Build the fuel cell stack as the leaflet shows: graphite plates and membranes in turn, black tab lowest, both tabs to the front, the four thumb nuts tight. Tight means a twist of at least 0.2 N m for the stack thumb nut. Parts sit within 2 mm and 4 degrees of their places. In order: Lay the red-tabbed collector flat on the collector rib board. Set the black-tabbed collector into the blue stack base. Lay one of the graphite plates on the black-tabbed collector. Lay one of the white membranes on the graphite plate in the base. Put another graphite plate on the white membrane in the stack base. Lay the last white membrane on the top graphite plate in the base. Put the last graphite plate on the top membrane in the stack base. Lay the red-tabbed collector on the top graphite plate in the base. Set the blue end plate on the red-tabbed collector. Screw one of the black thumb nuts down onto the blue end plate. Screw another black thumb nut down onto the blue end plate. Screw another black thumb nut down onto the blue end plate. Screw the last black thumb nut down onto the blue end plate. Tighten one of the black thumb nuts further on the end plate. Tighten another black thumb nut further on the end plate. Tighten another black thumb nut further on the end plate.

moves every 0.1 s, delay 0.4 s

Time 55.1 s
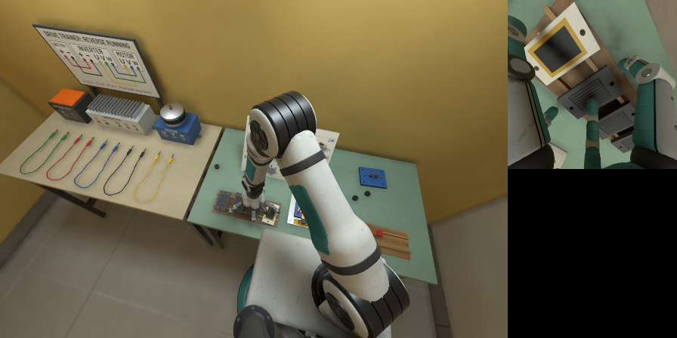C559 R500733337500600500404500530144t500381627i568478647m569595629r502498639l432478646e514572315

Ri487504501r503497497l513504501
Ri487504501l513504501
Ri487504500l513504500
Ri487504499l512504499
Ri487503499r500500499l513504499
Rl513502499
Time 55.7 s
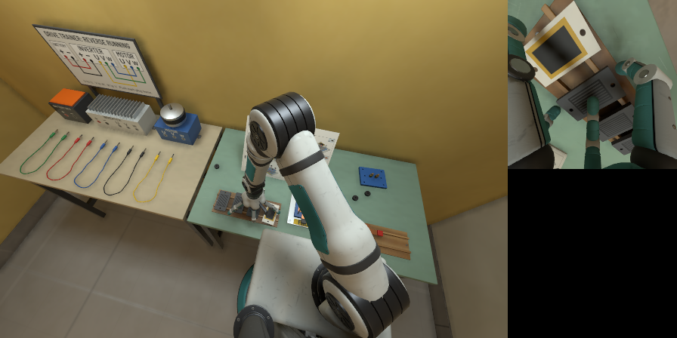C559 R500734337500600500404500530147t500381627i560481647m569595629r505494635l439480647e514572316

hold
hold
hold
R501495499500501500500
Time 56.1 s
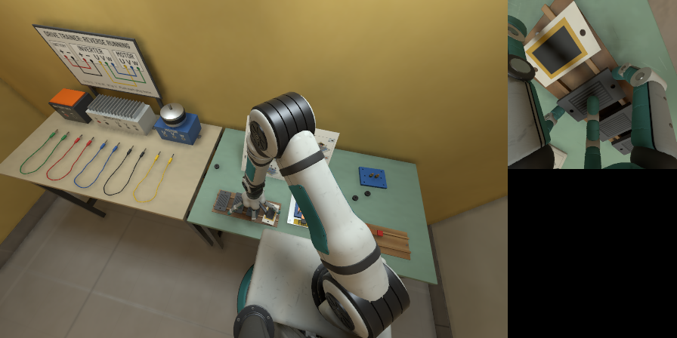C559 R500734337500600500404500530148t500381627i555484648m569595629r506493634l444484647e514572316

R502488499500502500500
R505475499500507500500
R510464498500514500500
R519460498500520500500
R528465498500522500500
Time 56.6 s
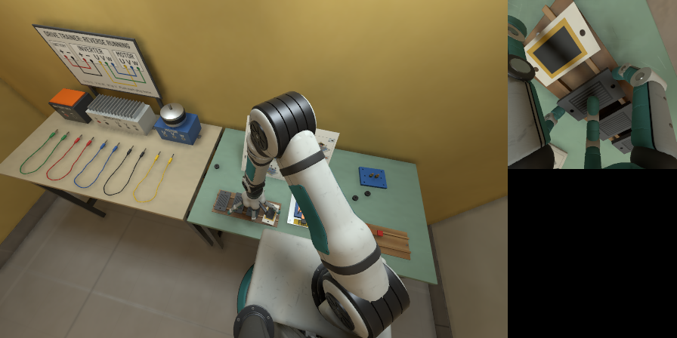C559 R500732337500600500405500531148t500381627i555484648m569595629r506493634l444484647e514572315

R537477499500523500500
R543489498500524500500
R545497498500524500500
R545499498500523499500
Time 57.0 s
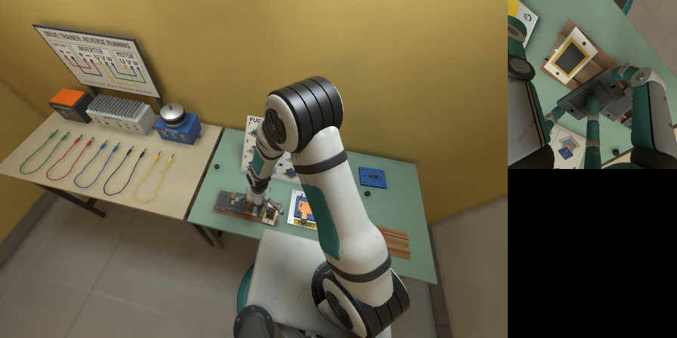C559 R506718337500600500414500551148t500381627i555484648m569595629r506493634l444484647e520560310

R546499498500523499500
R546499497500524500500
R546499498500524500500
R546499498500523499500
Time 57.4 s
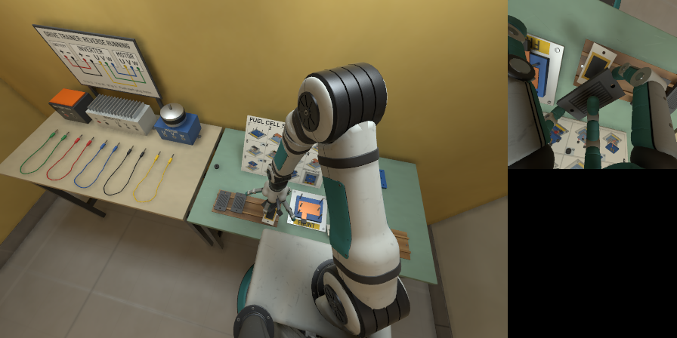C559 R524714337499600500437500578148t500381627i555484648m569595629r506493634l444484647e532554309

R546499498500523499500
R544499497500524499500
R539499498500524499500
R532499498500523500500
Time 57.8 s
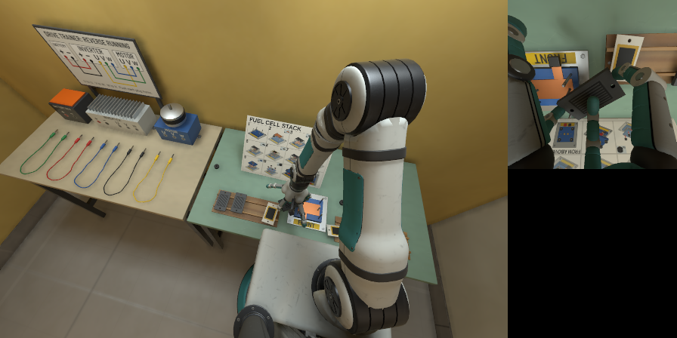C559 R543714337499600500468500595148t500381627i555484648m569595629r506493634l444484647e545553311

R523499498500520500500
R514499498500517499500
R507500499500510499500
R502502499
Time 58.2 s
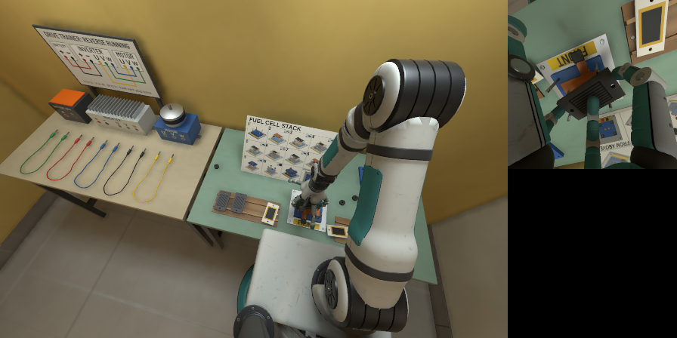C559 R561714336500600500504500600148t500381627i555484648m569595629r506493634l444484647e558553311

hold
hold
R501499499
hold
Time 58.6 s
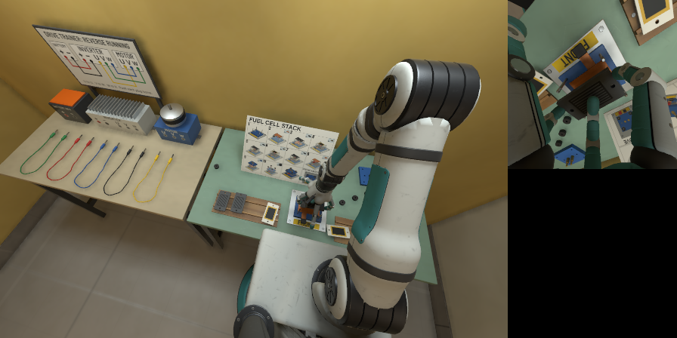C559 R566714336500600500524500597148t500381627i555484648m569595629r506493634l444484647e562553311

hold
hold
hold
hold
hold
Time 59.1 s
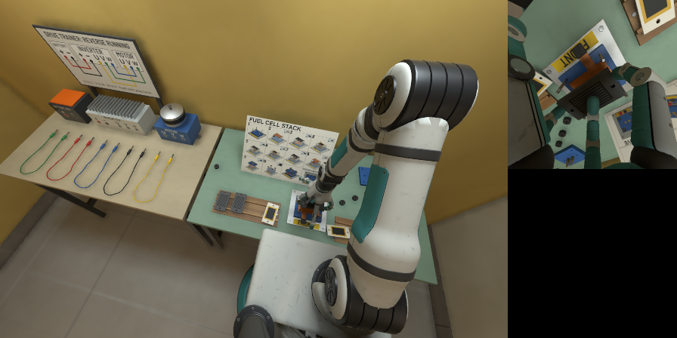C559 R566715336500600500524500597148t500381627i555484648m569595629r506493634l444484647e562553311

R501499499500501500500
hold
R500500499503500500500
R499504499508500499500
R499506499509500499500
R500507498505500499500
R501506499
R501505499
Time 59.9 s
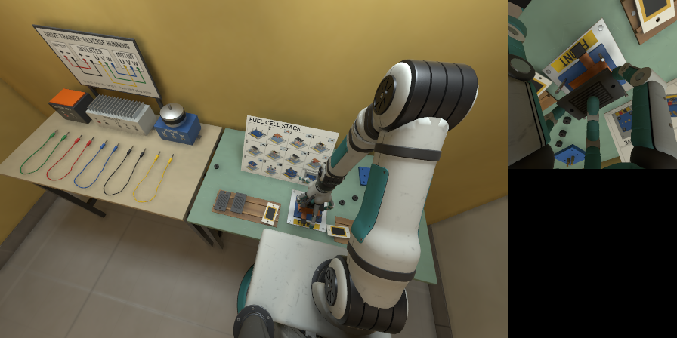C559 R566715336500600501524499597148t500381627i555484648m569595629r506493634l444484647e562553311

R501504499
R501504498
R501503499
R500501499
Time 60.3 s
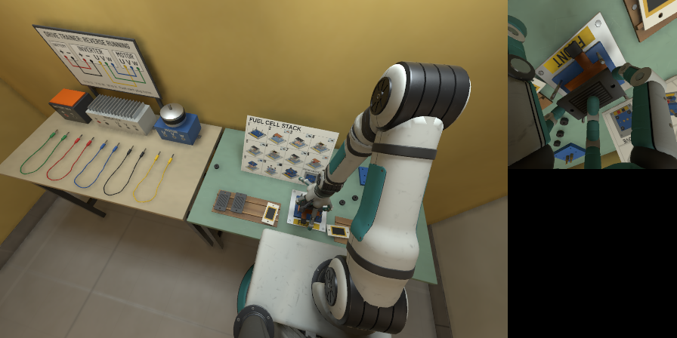C559 R566718336502600509524491597148t500381627i555484648m569595629r506493634l444484647e562555313

R500500499
hold
hold
R501505498
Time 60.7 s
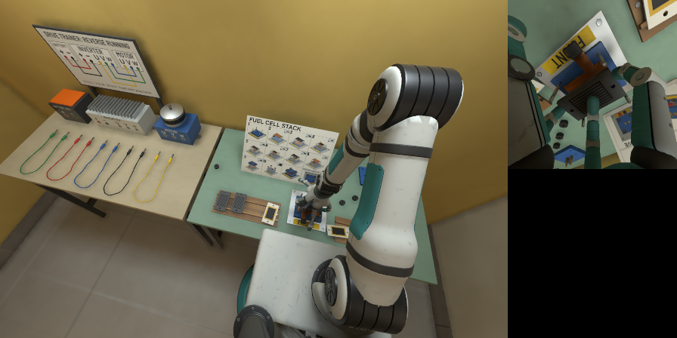C559 R566720336502600509524491597148t500381627i555484648m569595629r506493634l444484647e563557315

R501511498
R501515499
R501516499
R500515498
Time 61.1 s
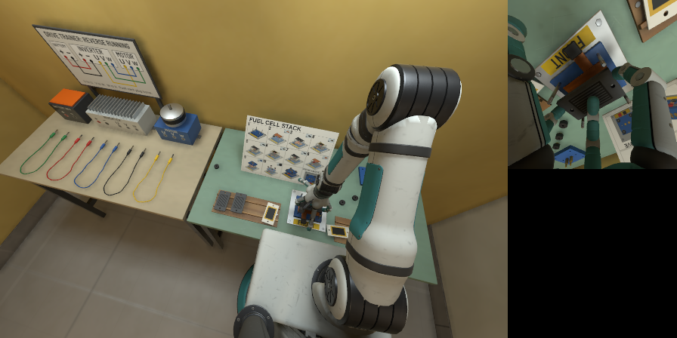C559 R566721336502600509524491597148t500381627i555484648m569595629r506493634l444484647e563557315

R500512499
R501506499
R501501499
hold
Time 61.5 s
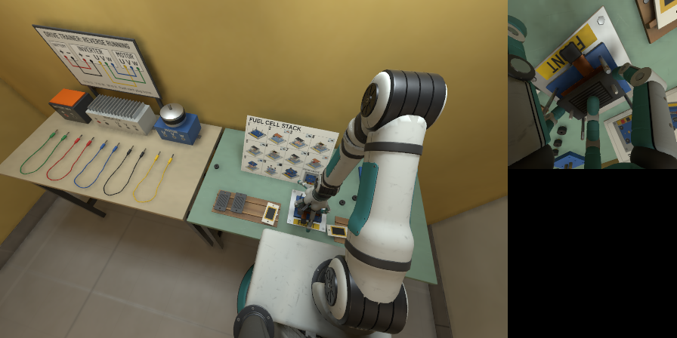C559 R566727336502600509524491597148t500381627i555484648m569595629r506493634l444484647e563563320

hold
Ri513496499r496503503l487496499
hold
Ri513496499l487496499
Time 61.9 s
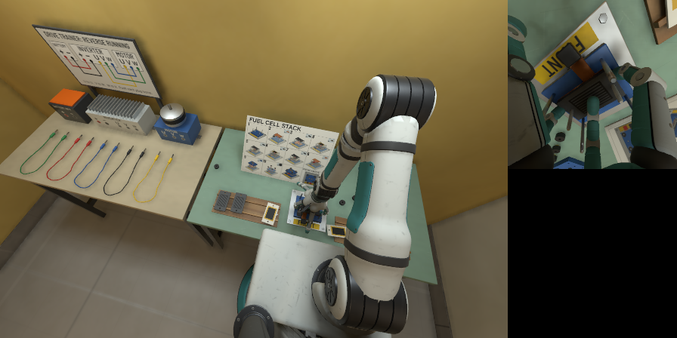C559 R566730336502600509524491597148t500381627i555484648m569595629r506493634l444484647e564566322

Ri509496499l491496499
Ri503498500l497498500
Ri500499500l501499500
Ri498500500
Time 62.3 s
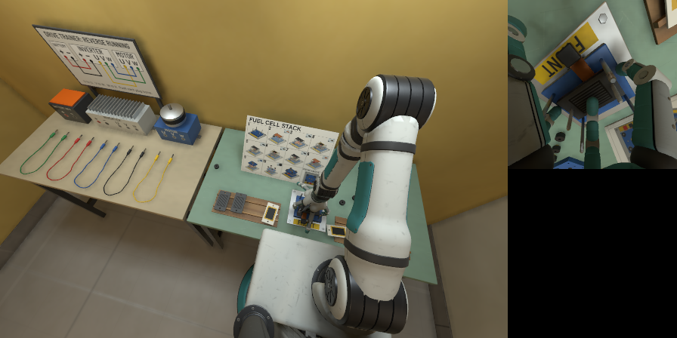C559 R566730336502600509524491597145t500381627i565481647m569595629r503496636l435481647e564566322

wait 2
R501495499
R500489499
R499476498500497500500
R498467498500493500500
R495472498500489500500
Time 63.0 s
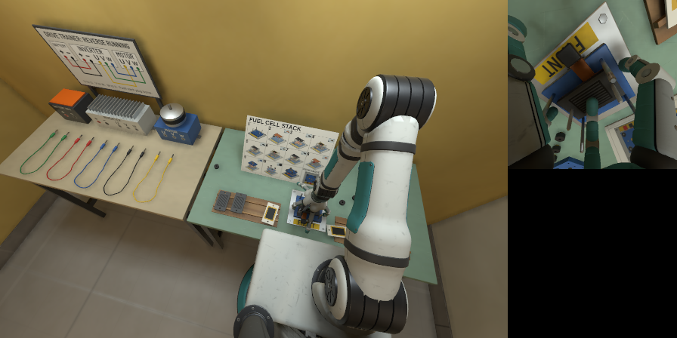C559 R566730336502600509524491597144t500381627i569478647m569595629r502496636l431478647e564566322

R494485498499490500500
R497495499499494500500
hold
R500499499
